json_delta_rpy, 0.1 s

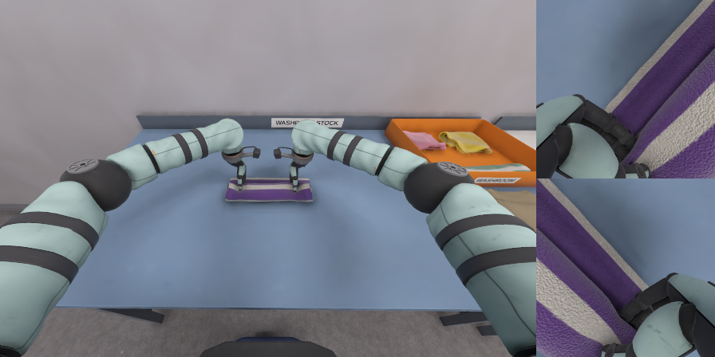R 595 -89 830, -53 1 -85, 85 -2 -53, 15, tips 12 23 105, 18 51 105, 3 51 105. L 600 93 830, -53 1 -85, -85 2 53, 13, tips 13 -25 104, 17 -51 106, 3 -50 106. Base. Head 0 34. Camera 191 0 1296, 69 0 -72, 0 -100 0

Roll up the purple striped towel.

{"right": {"position": {"x": 1.0, "y": -0.4, "z": 0.3}, "rotation": {"roll": 0.0, "pitch": -1.1, "yaw": 0.0}, "grip": 0.53, "thumb": {"thumb_x": 0.0, "thumb_y": -9.1, "thumb_z": 0.0}, "index": {"index_x": 0.0, "index_y": 9.3, "index_z": -0.3}, "middle": {"middle_x": 0.0, "middle_y": 7.0, "middle_z": 0.3}}, "left": {"grip": 0.14}}
